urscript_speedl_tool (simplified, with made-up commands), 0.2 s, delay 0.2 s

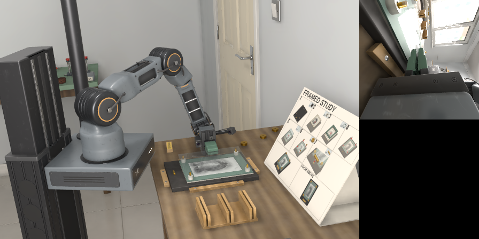R 68 665 1541, 16 12 -98, 2 -99 -12, 3. Base. Camera 711, -3 33 94, 100 8 0

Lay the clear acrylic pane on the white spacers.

speedl(in_tool([-0.002, -0.006, 0.001, 0.39, -0.01, 0.00]), a=5)
rq_move(207)
set_base([0.000, 0.000, 0.00])
